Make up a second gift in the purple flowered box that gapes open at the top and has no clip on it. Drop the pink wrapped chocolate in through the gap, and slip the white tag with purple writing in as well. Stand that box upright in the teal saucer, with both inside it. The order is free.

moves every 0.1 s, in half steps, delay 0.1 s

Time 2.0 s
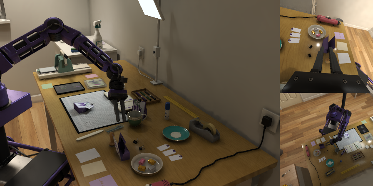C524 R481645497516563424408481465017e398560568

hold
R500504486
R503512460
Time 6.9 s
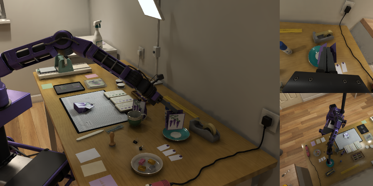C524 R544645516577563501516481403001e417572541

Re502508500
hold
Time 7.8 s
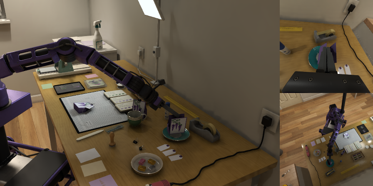C524 R546650518578562502518481403001e418578542

R502516500e501518506
R500512500e500510504
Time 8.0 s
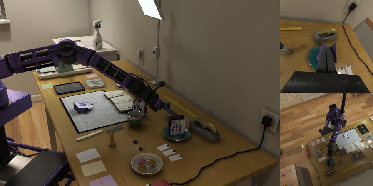C524 R547652518578562502518481403001e419581543

R500504500e500504502
hold
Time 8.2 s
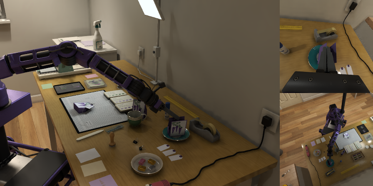C524 R547653518579562502518481403001e419582543

hold
R500502500500500500514
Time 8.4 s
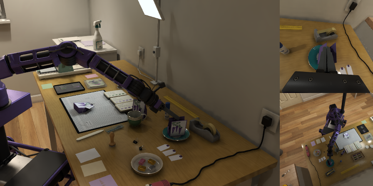C524 R547653518579562502518481403001e419582543

hold
hold
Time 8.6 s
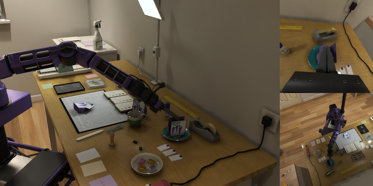C524 R547653518578562502518481403006e419582543

hold
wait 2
R484480500
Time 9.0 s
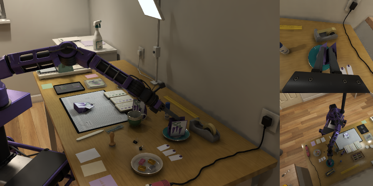C524 R547653518578562502518481403015e419582543

R466462494502502500500
R449466474504512500500
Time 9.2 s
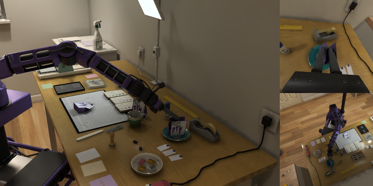C524 R544650518579562502518481403015e417577546

R436490448506524503500
R433508436508532503500e480460520
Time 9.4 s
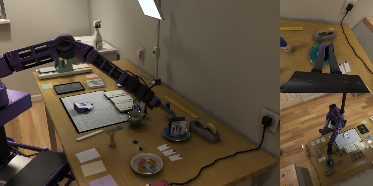C524 R540648516579562500514482403015e415574548

R434520428509534505500
R436528426509536505500
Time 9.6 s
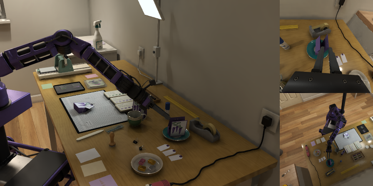C524 R531649507577563491500487401015e413568550

R436528426510536503500
R436530426508536503500e496488498
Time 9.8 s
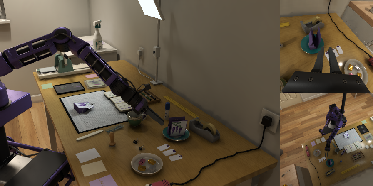C524 R524652499575565483487490401015e412568552

R434530426507536505500e499486490
R434528426509536505500
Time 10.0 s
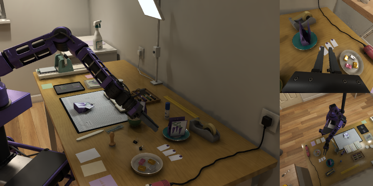C524 R518654492572565478477492403015e412567551

R436528426509536505500
R438528430510534503500
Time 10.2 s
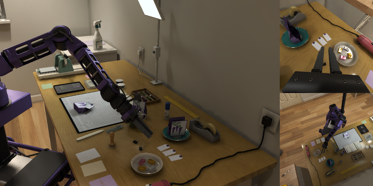C524 R511657485568568470464495407015e412566550

R441526437508532503500
R453520450506526503500
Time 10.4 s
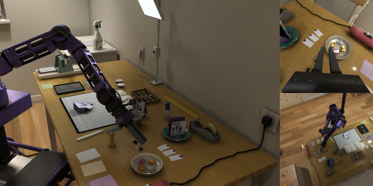C524 R503661475561570463450499414015e412565547

R470512466504516502500
R484506484502508502500
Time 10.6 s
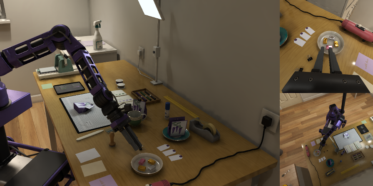C524 R498663470557571460442500418015e413564546

hold
R500500500
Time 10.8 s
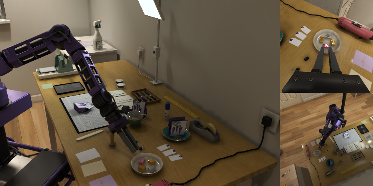C524 R497663469556572459441500419015e413563545

hold
hold
Re501506506
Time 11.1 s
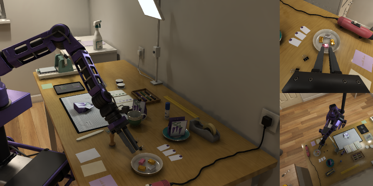C524 R497663469556572459440500420015e413563545

Re502518518
R500502500e500530530
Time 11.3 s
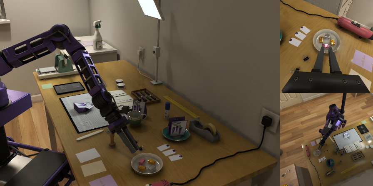C524 R497663469556572459440500420015e413564545

R500504500502500502523e501534528
R504510498505502507500e505510495
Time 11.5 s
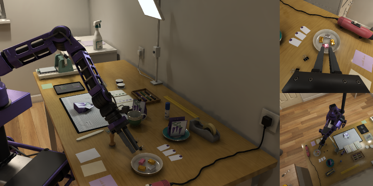C524 R497663469556572459441500420016e413569550

R511514495507502509500e511488461
R517518492511502511500e515498457
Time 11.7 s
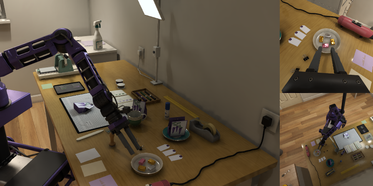C524 R497664469554574460440500420037e413568548

R519520492512504516500e516530480
R513524491510504515500
